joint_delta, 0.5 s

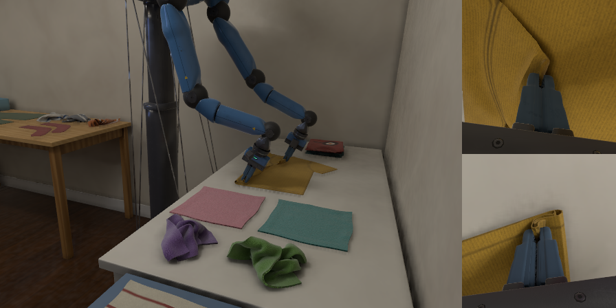R joints -8 8 67 4 -99 -82, 370 -159 825, -41 0 -91, -91 0 41, 6. L joints -2 28 37 1 -89 -88, 463 196 826, -41 0 -91, 91 0 -41, 4. Torso joints 837. Base. Camera 751 -1348 1287, -34 90 -28, 93 36 2

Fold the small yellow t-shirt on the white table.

R501498513498502500524 L498508494496503500524
